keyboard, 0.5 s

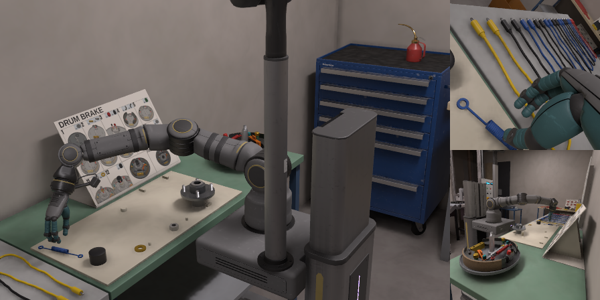R -467 765 1275, 0 100 0, -37 0 -93, 25, tips 12 21 105, 20 58 105, 5 58 106. Base. Camera 1689, -1 38 92, 100 3 0

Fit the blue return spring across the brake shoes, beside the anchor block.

> d1 f40
